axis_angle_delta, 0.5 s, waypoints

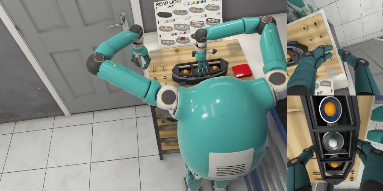R 385 15 973, 0 -1 -100, -100 -1 0, 100, tips 0 -58 146, 12 59 147, -12 59 147. L 391 340 1042, -2 0 -100, 34 94 0, 13, tips 0 15 146, 12 -14 147, -12 -15 147. Base. Camera -637 251 2099, 61 7 -79, -5 -99 -12

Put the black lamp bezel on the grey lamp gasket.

right position: 0.0 0.0 -0.5; rotation: -0.31 0.05 -0.95 0.1; gripper: 8.5; thumb: 0.0 2.3 0.0; index: 0.0 -1.9 0.1; middle: 0.0 -1.8 0.1
left position: 0.0 0.0 0.0; gripper: 1.2; index: 0.0 0.1 0.0; middle: 0.0 0.0 0.0
base: 0.0 0.0 0.0
